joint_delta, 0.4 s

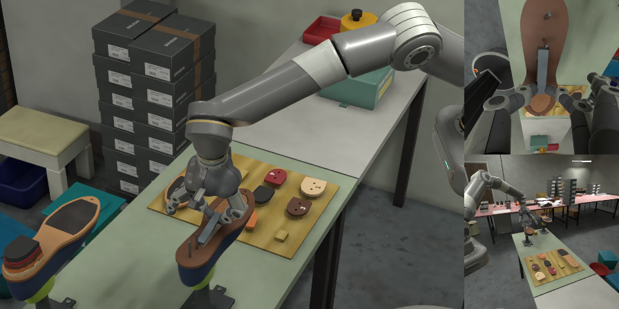R joints -38 52 -28 71 -12 80 19, 674 199 241, -4 -23 -97, 89 -45 7, 12, tips 0 -19 175, 30 95 176, 0 16 177, -30 95 176. Torso joints 856. Base. Camera 652 1450 1273, -1 -82 -57, -100 0 2

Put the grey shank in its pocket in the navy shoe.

R501510503497503491508488t500511496i500500500m500483493r500501500 B500500500
